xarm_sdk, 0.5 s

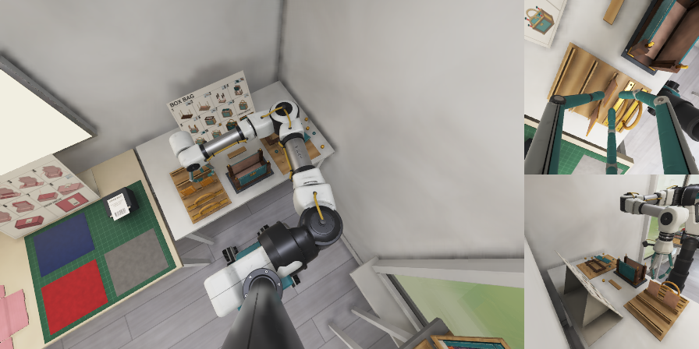R 496 16 153, -1 -1 -100, -100 0 1, 31, tips 0 -22 200, 19 11 200, -19 11 200. Base. Camera 30 -33 1142, 31 -18 -93, -50 -87 0
arm.set_servo_cartesian([495.8, 16.2, 152.6, 179.3, -0.4, -89.9])
arm.set_gripper_position(153)
arm.move_thumb(0.0, -22.1, 199.8)
arm.move_index(19.0, 11.1, 200.2)
arm.move_middle(-19.2, 11.3, 199.8)
base.move(0.0, 0.0, 0.0)

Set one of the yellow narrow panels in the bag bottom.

arm.set_servo_cartesian([495.9, 24.4, 150.9, 179.7, 0.1, -90.0])
arm.move_thumb(0.0, -22.2, 199.8)
arm.move_index(19.1, 11.1, 200.1)
arm.move_middle(-19.2, 11.4, 199.7)
base.move(-0.2, 0.1, 0.0)
